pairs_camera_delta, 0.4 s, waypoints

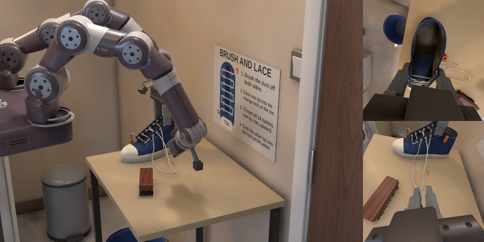R -12 90 1651, -20 29 94, 81 -50 32, 13. L -69 -7 1898, 1 94 35, 51 30 -81, 57. Base. Camera 782, -1 -94 -35

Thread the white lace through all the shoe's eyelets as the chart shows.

R: position x=-20 y=-20 z=+25 rotation rx=-0.2 ry=-0.1 rz=+0.0 | L: position x=+0 y=+0 z=+1 rotation rx=-0.1 ry=+0.3 rz=-0.2 grip=-10 | base forward=+0 left=+1 turn_left=+0.0
